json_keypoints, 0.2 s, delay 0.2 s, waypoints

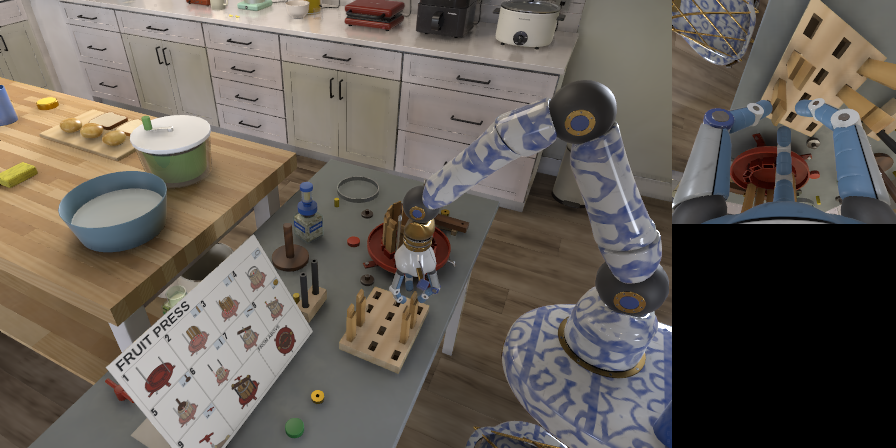R 452 25 906, -1 1 -100, 100 0 -1, 31, tips 0 -24 147, 21 12 147, -20 12 146. Base. Camera 234 786 1703, 38 -70 -61, -88 -47 -1
{"arm": {"points": [452.9, 24.2, 1025.7, 426.5, 24.8, 905.8, 477.9, 24.8, 905.5], "thumb": [0.0, -24.3, 146.9], "index": [20.7, 11.5, 146.7], "middle": [-20.0, 11.7, 146.3]}, "base": [0.0, 0.0, 0.000]}

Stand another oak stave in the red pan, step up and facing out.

{"arm": {"points": [452.8, 24.3, 1020.4, 428.2, 24.9, 900.6, 476.3, 24.8, 900.3], "thumb": [0.0, -21.3, 146.9], "index": [17.7, 10.5, 146.7], "middle": [-18.0, 10.7, 146.3]}, "base": [0.2, -0.2, 0.000]}
